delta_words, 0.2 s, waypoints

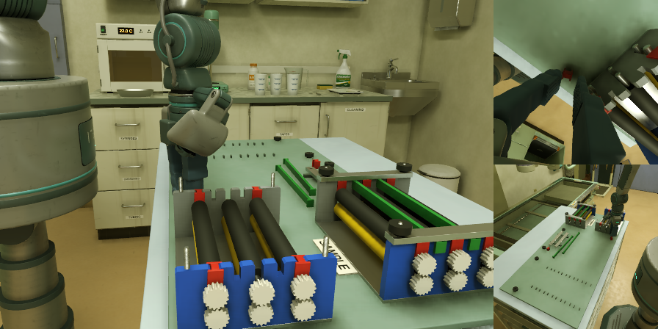R -86 235 595, 0 100 0, 59 0 -81, 23. Base. Camera 296, 0 28 96, 100 -1 0

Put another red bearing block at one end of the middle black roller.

R right 0 tipaway 0 B500500500
